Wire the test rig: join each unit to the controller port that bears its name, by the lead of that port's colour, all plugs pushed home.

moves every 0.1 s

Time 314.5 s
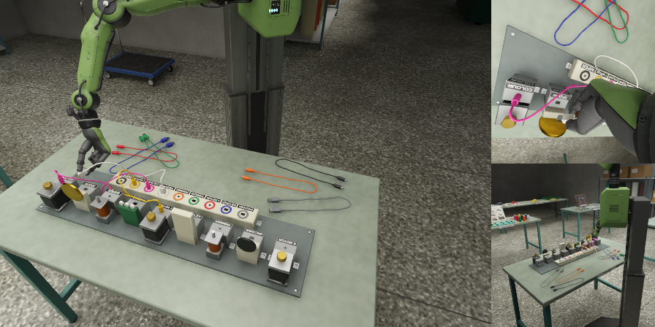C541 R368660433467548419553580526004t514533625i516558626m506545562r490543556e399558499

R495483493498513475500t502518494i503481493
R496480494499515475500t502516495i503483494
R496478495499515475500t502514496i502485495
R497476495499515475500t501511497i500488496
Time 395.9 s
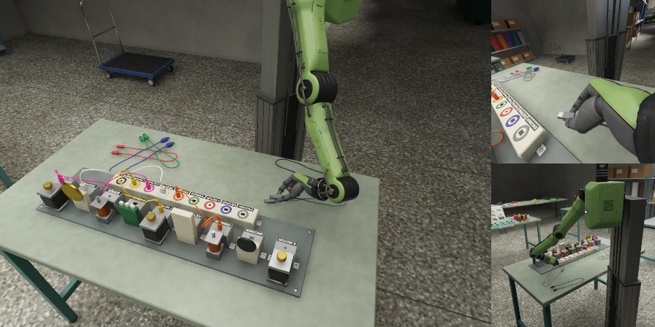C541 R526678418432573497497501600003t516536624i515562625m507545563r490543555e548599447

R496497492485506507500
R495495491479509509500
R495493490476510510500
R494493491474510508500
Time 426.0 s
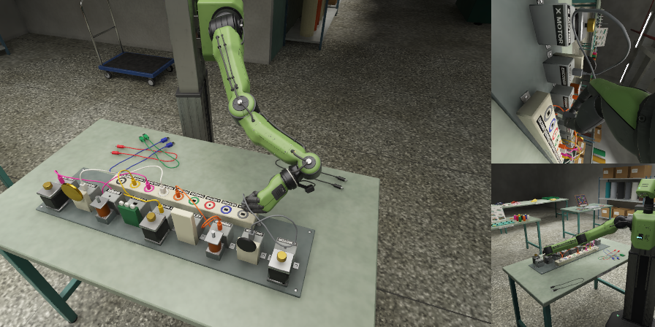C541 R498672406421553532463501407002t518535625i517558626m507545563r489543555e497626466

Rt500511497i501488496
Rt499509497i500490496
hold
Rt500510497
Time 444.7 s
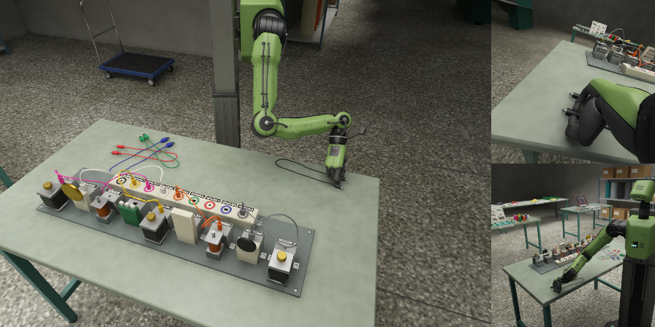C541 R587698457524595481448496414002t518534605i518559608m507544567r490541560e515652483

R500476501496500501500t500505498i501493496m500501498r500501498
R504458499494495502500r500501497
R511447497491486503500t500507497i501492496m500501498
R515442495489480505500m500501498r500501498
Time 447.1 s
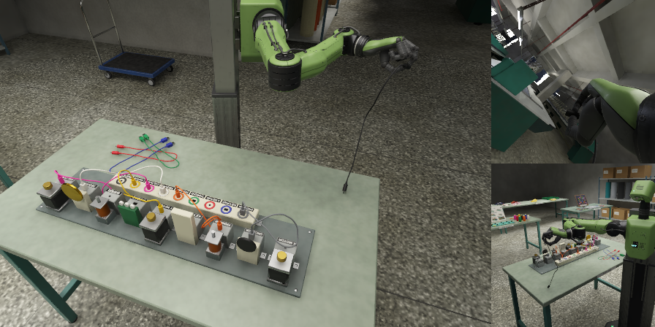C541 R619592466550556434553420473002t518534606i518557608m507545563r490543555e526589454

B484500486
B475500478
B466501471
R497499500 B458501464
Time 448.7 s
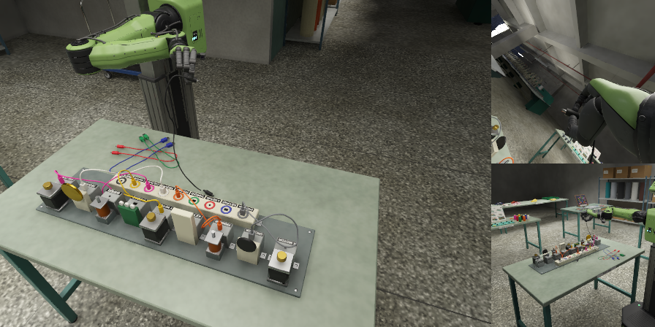C541 R454593450509556417531420449002t518534606i518557608m507545563r490543555e369589487

B447503456
B453502461
B460502469
B468501474
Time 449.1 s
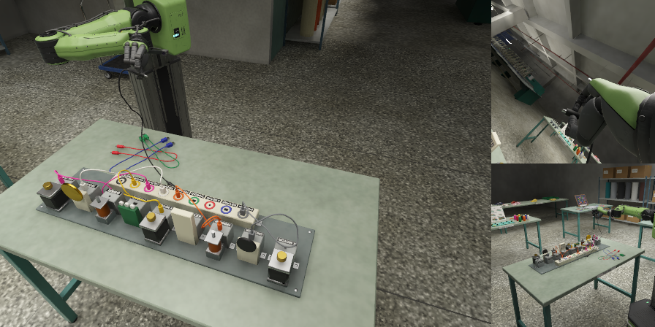C541 R417592459499556417524420446002t518534606i518557608m507545563r490543555e338589506

B476501480
R503501499 B484501487
hold
hold
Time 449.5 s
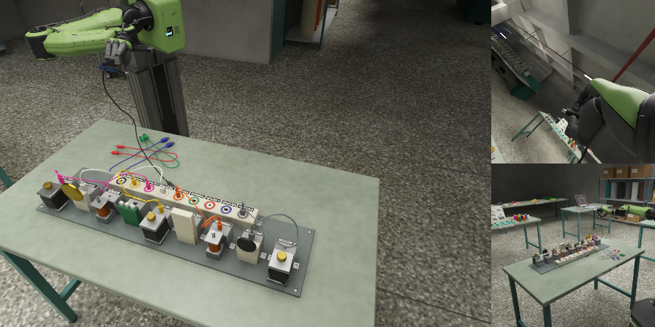C541 R405592463496556417522420445002t518534606i518557608m507545563r490543555e328589514

hold
hold
hold
hold
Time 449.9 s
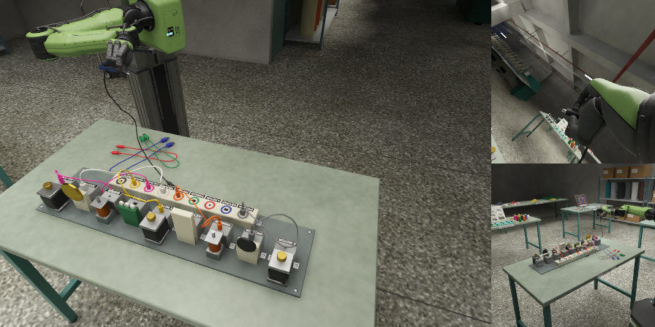C541 R406593463495556417522420445002t518534606i518557608m507545563r490543555e328589514

hold
hold
hold
hold
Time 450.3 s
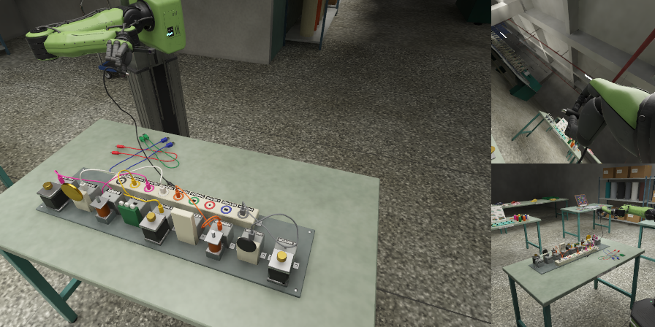C541 R406593463495556417522420445002t518534606i518557608m507545563r490543555e328589514

B500500500
R504499501500498501500
R515498502498492504500e500486501
R527497503497485507500e501460501
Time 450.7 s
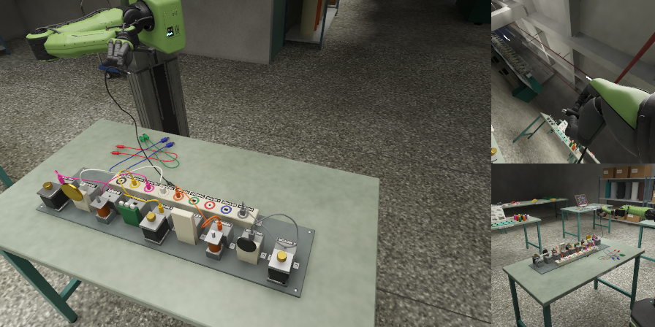C541 R408592463498555416527420447002t518534606i518557608m507545563r490543555e327587514

R537495507497479510500i502492495e502466501
R541495511496475511500t500509495i502491494e500495501
R540496511495474511500t500511494i502489493e499505500
R537496510495475511500t500513494i502488493e500498502
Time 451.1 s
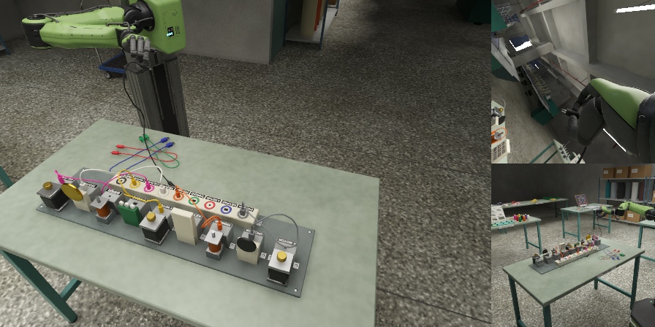C541 R425590467518551416555424465002t518534606i518557608m507545563r490543555e328579514

R534495511495475510500t501514492i503487492e500493502
R532496512495476508500t502516491i503485491e500496500
R528497512496476507500e500495502
R523497510497477506500
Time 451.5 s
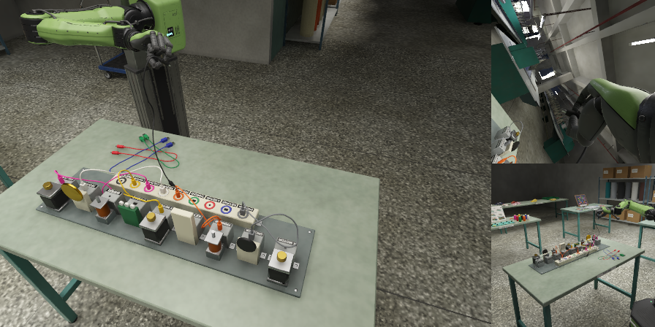C541 R439589472540550423572431493001t517534606i519557608m507545563r490543555e328575515

R519497510497478504500
R515497510498479503500
R511497511499479503500t502512494i502488493
R508498511499479502500t501510494i501490494
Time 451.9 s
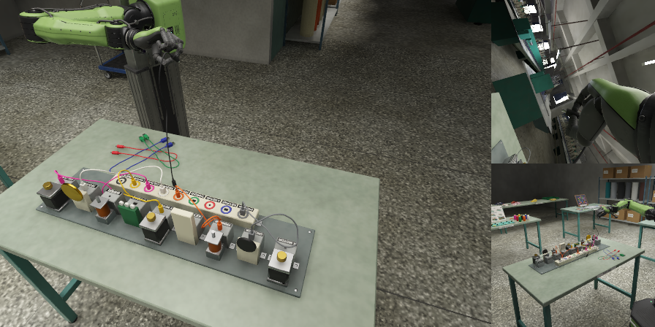C541 R447588477560550438574436519002t518534606i519557608m507545563r490543555e328575515

R505498512499479500500t501506497i501494497m500500499
R501498513500479499500
R497499514500479498500
R494499515499479497500i501493496
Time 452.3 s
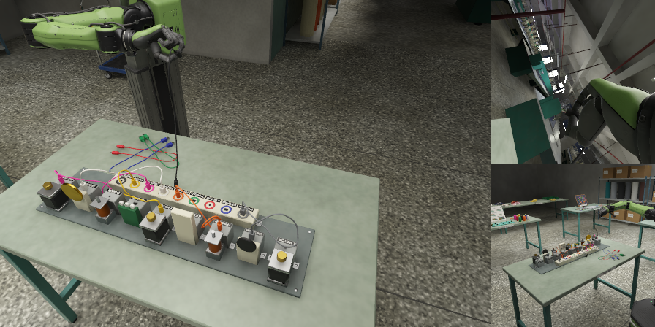C541 R448587483577549459564435541002t518534606i519557608m507545562r490543555e327580515

R492499517499478495500
R489499518499478493500m500500501
R486501520499477492500t501507496
R483504516498479491500t501509495i502491495
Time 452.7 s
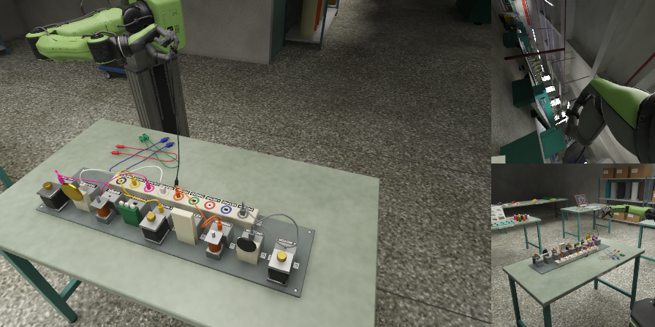C541 R444587491590540485541431560002t518534606i518557608m507545563r490543555e328591514

R479512505497483493500t501511494i502489494
R476522491496489497500t501513493i503488493
R476531476496497502500t501514492i503487492
R476536465495504506500t501515491i503485491
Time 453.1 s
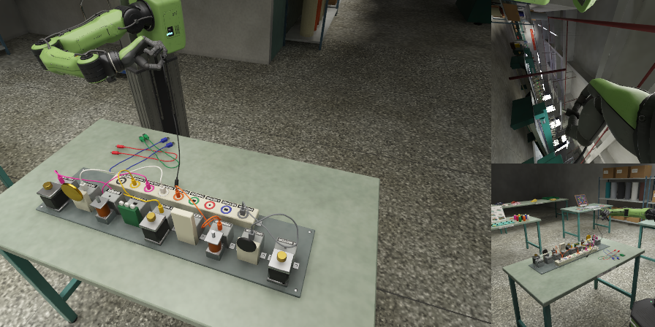C541 R436593490594534499525432569002t518534606i518557608m507545563r490543555e328598514

R476538462495508508500
R476538461495510508500
R477538462494511508500t502515492
R477537462493512508500
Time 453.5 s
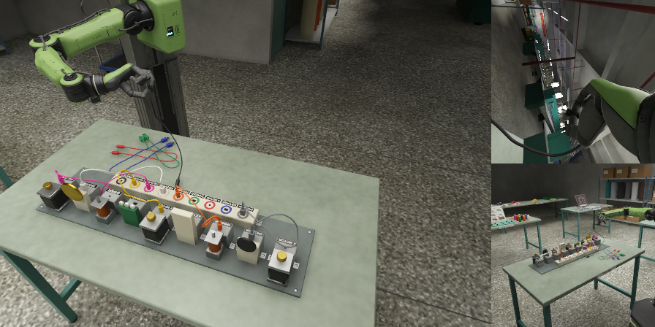C541 R425610473589543485540440569001t518535606i519557608m507545563r490543555e327595514

R476537462492513508500
R476537462491515508500
R477537462490516509500
R477538462489518509500
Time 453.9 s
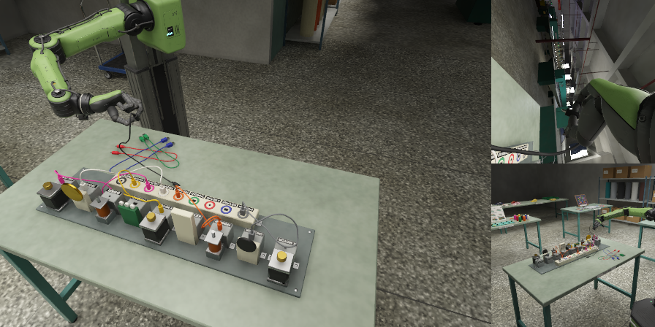C541 R412629453576550459563457565001t518534606i519557608m507545563r490543555e327595515

R476538462488519509500
R476537462488521509500
R476536463488523508500
R476534465488524508500
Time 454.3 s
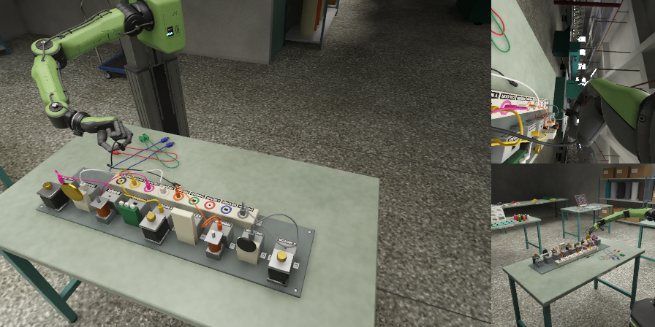C541 R401645436553548430585476547001t518534606i519557608m507545563r490543555e325601517

R478530467489525508500
R480526471491525507500
R482523476493525506500
R484520480495524505500
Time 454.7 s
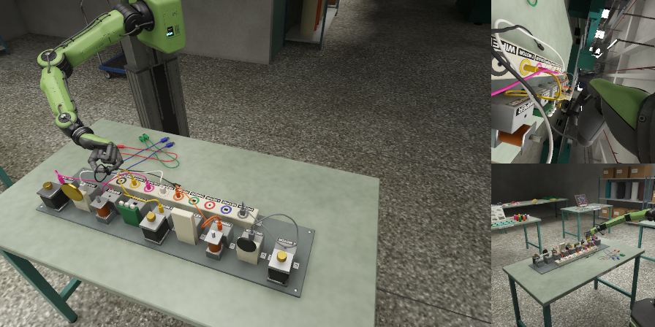C541 R390657423518541410598491515001t518534606i519557608m507545563r490543555e325611520

R488516486496520504500
R492512492498514503500
Ri502487492
R500501500t501510495i501491495m500500499
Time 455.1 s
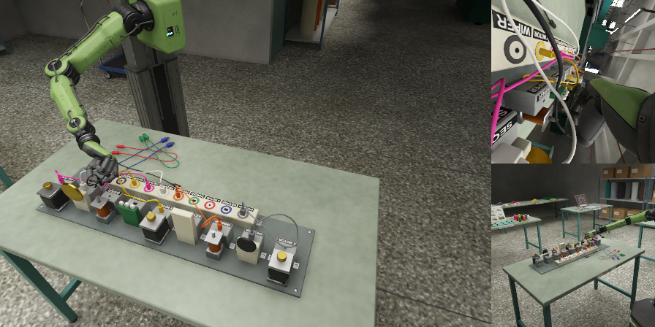C541 R385662418496538408600496494001t518534606i519557608m507545563r490543555e326619522

R500499500500500500500t501507497i501494497
Ri501494497
hold
R501500500m500500501
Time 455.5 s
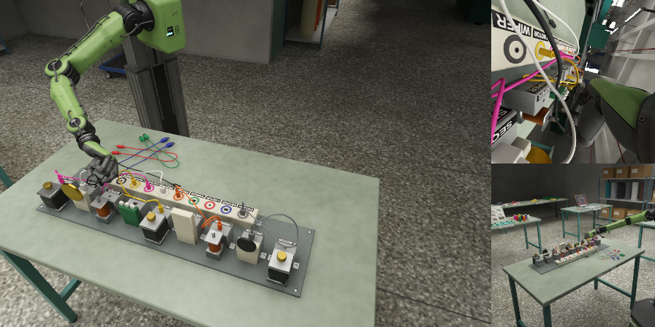C541 R385662418496538408600496494002t518534606i519557608m507545562r490543555e326619522

R501505499499504500500
R502511498499509500500
R505515498499510501500
R507516499500510501500t500507496i501492496
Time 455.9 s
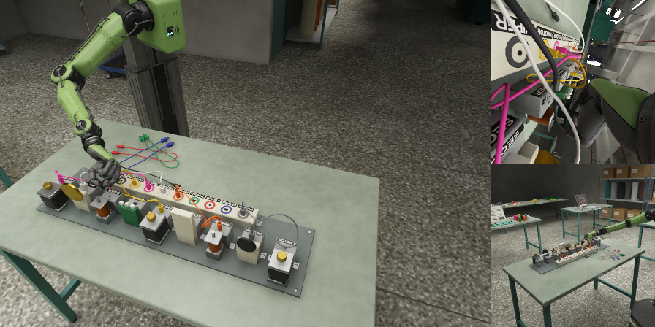C541 R385665418489537408599496486002t518534606i519557608m507545563r490543555e330627524

R506514500501507501500
R503511500
R500508500500500500500
R500505500
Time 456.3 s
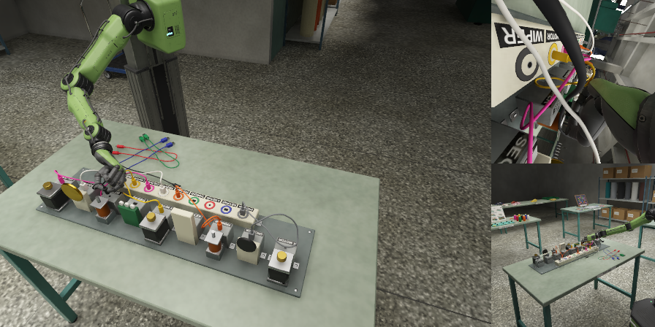C541 R386671418481537409598497478002t518534606i518557608m507545563r490543555e334633525

hold
hold
hold
R500501500500501500500
R501503499500502501500
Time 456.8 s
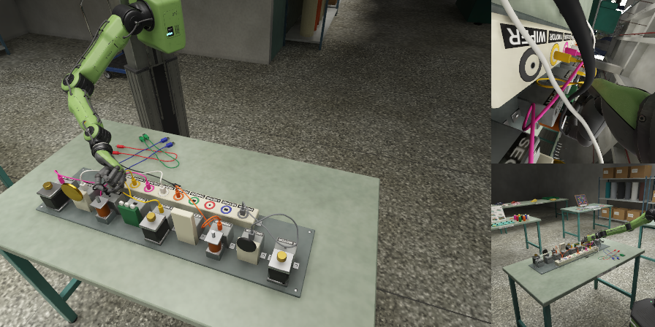C541 R386672418481537409597497478002t518534606i518557608m507545563r490543555e334634525

R501504499500502501500
R501505500
R500504500500500500500
R499504500t501508497i502491496
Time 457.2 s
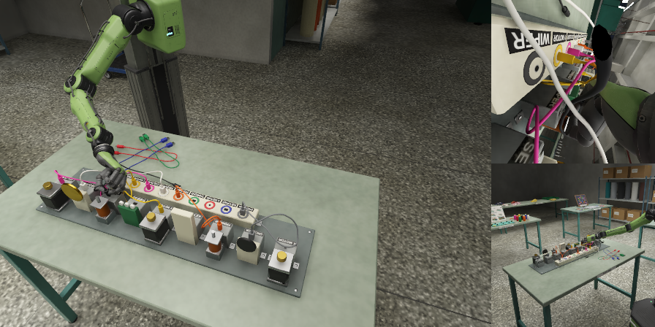C541 R386673418479537410597497476002t517534606i518557608m507545563r490543555e335636526

R499504501500499500500t501510496i502489495
R500504501t501511495i502488494
R500504502500499500500t502513493i503486492
R500504502500499500500t502515492i503485491
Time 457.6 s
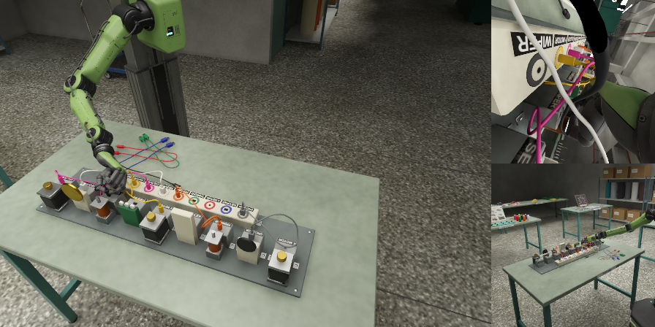C541 R387674418481537409598497478002t516534606i518557608m507545563r490543555e335636526

R499503501t503516491i504484490
hold
hold
R498506500t504523485i505478484r500500501
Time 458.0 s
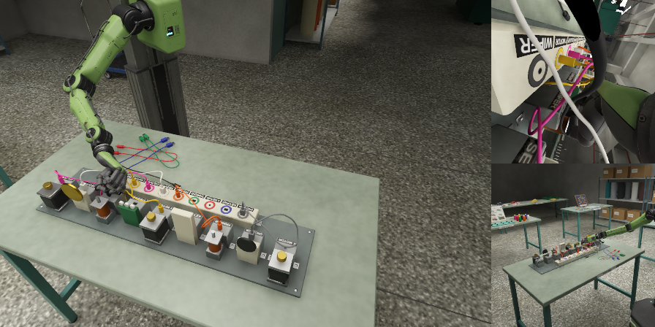C541 R387674418481537409598497479001t516535606i518557608m507545563r490543555e335635526

R497509499t505525483i506476482
R497511499
R497513499
R496515500t505525483i506475481
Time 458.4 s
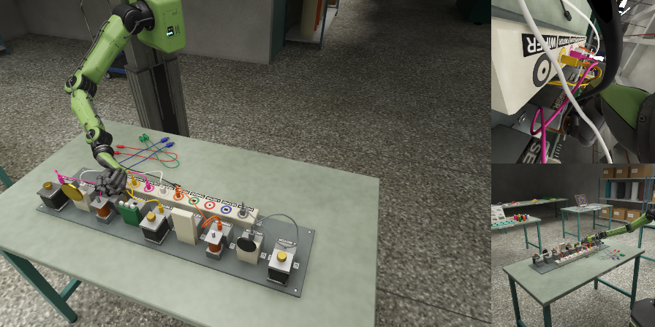C541 R386675418482537409598497479001t515536606i518557608m507545563r490543556e336636526

R496516500r500500499
R496516499
R495516499
R495516499501501501500
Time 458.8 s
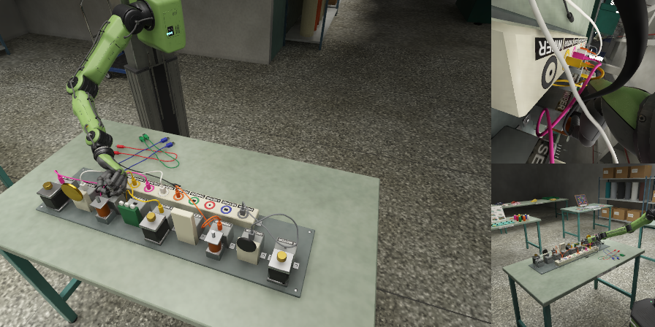C541 R386677419482537409598496480000t513536605i518558609m507545563r490543555e336638527

R496514499
R497509498
R498505498
R498504498
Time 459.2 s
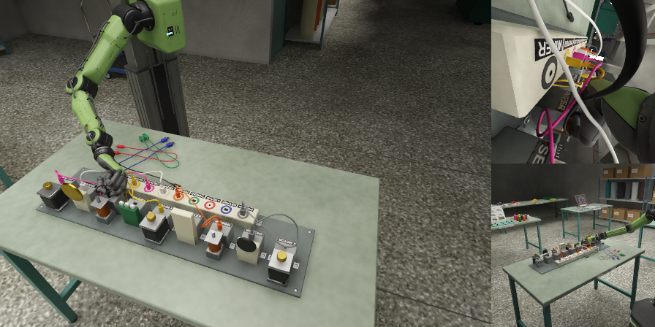C541 R386677419482538409598496479000t513536605i518558609m507545563r490543555e336637527

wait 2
R497504499
hold
R497506500
R496508500
R496510500
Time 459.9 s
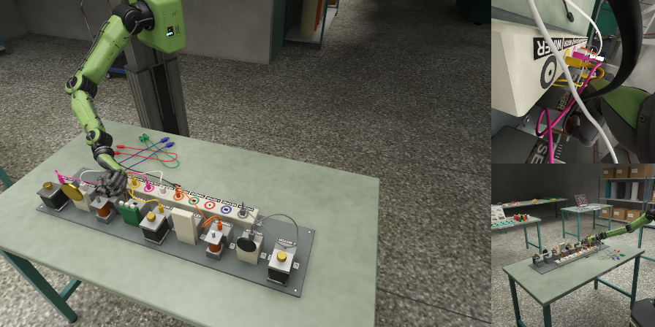C541 R386676419482537409598497479000t514536605i518558609m507545563r490543555e336637527

R495513500501500501500
R495515500
R495517500
R495519499
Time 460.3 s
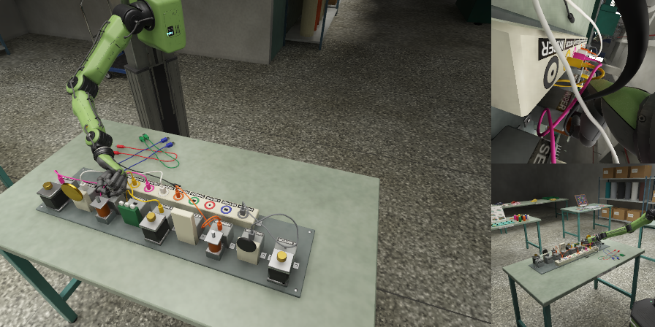C541 R386677419483537409598496480000t512537605i518558609m507545563r490543555e336637527

R495520499
R495519499
hold
R495512499
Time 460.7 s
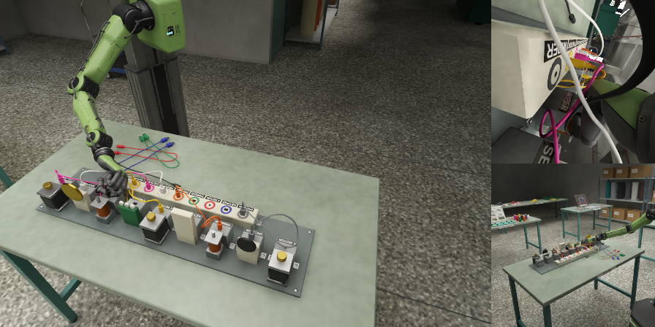C541 R386678419483537409598496480000t511537605i518558609m507545563r490543555e337638527

R495508499
R496507499
hold
R496508499
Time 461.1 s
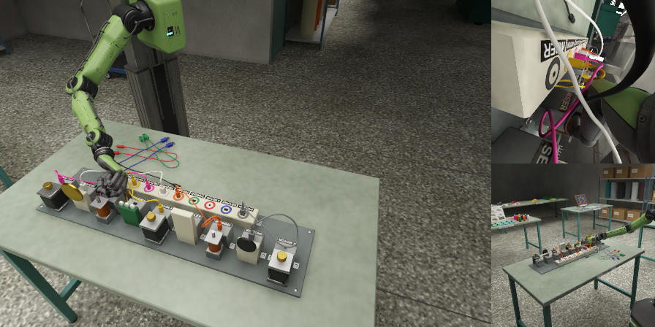C541 R386678419482538409598497480000t512537605i518558609m507545563r490543555e336637527

hold
R496507499
R497504498500501500500t508517489i505480485m500499502r500499503
R499502497t506504498i501495495m500498507r500497506
R499501496t505494501i500506498m499500508r500498506
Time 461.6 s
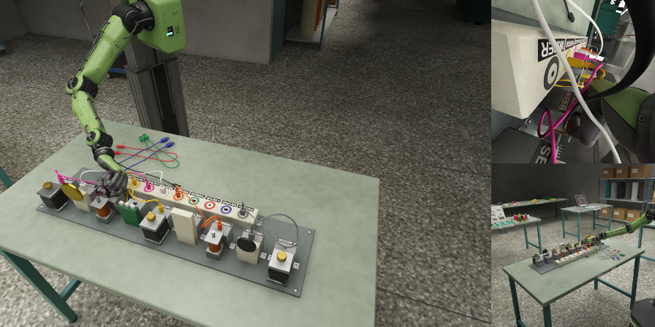C541 R386677418482538409598496479000t514536605i518558608m507543567r490541559e336638527

R499501496500501500500t504492502i499508499m499501507r500498507
R499500499500500500500t503491502i499508500m500500502r500500506
R500498504501499501500t502493501m500500503
R501496509501497501500i500501500m500500503r500500502
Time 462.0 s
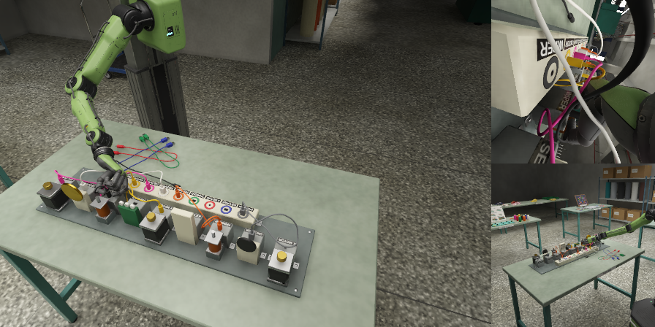C541 R386677419482538409598497480014t518527607i517567607m506544572r490541566e335637527

R502494512502496501500m500500504
R503493515503495501500m500500502
R504492516503495501500t499501500i500499500
R503495510t499503500
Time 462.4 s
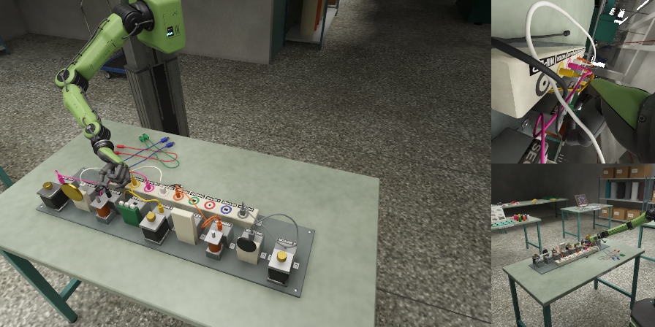C541 R388674425488541410599499486014t518526607i518566607m506544574r490540566e329630527

R501498504501499500500
hold
hold
R500490506502501502500
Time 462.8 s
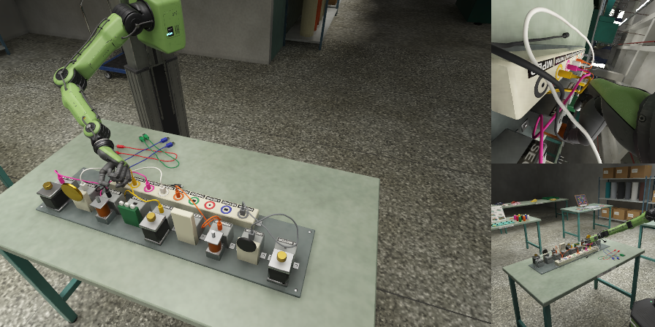C541 R388674425488542410599499487012t518528607i518566607m506544574r490540566e328629527

R500481512505503504500
R503480517505503505500
R505484518505502505500
R504491512
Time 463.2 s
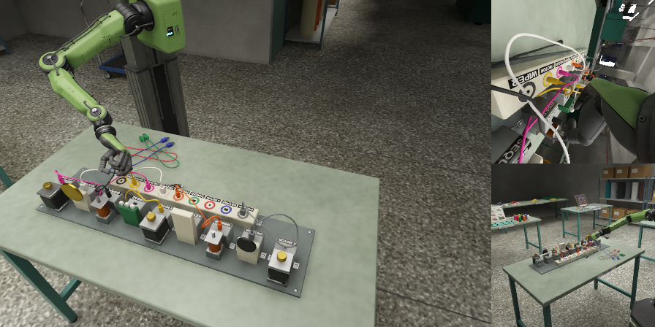C541 R389666432482547414598507483012t518528607i518566607m506544574r490540566e323613522

R502497505502501501500
R500500501
R500500500500500500500
hold
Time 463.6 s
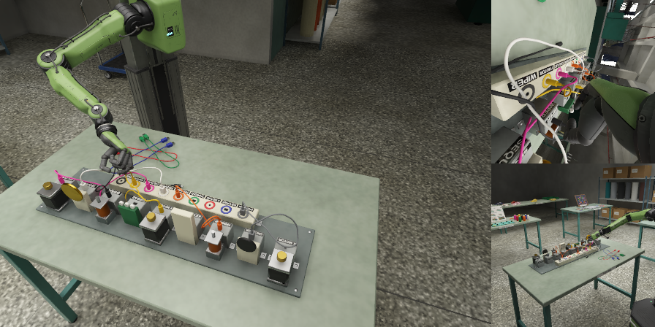C541 R389666433481548414598508483012t518528607i518566607m506544574r490540566e323610521

Ri500500501
Rt500498504i499504506
Rt500487513i497516515
Rt500472517i497530516
R500500500t499464512i499534509
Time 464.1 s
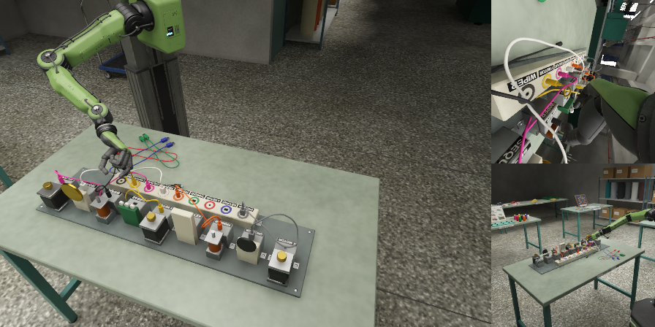C541 R389666433481548414598508483031t518517619i515582622m506544574r490540566e323611521

Rt499471504
Rt497485499
Rt498495499
hold
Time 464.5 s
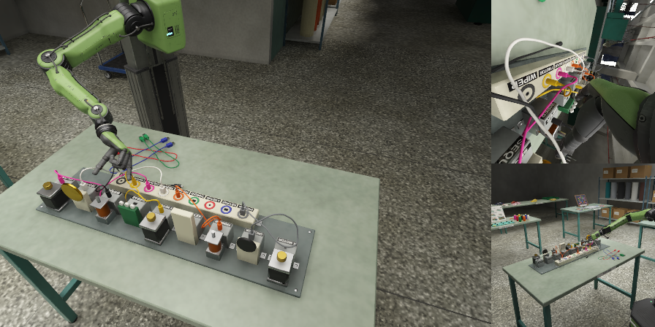C541 R389666433481548414598508483071t515488623i515605624m506544574r490540566e323611521

R501498501t499508501i500497501
R507490506499502501500t500516501i500489501
R515481513499504501500t500513501i500488502
R522474525499505501500t500511500i500486500
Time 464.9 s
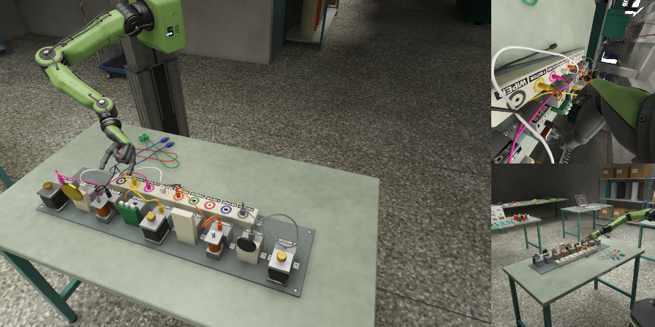C541 R392662436478547414598508480053t515501625i515595625m506544574r490540566e323608520

R525475538500504502500t500512500i500488500
R522491548504502500500t500513500i500489500
R516511552509500498500t500512500i500488500
R507529549514498497500t500510500i500488500
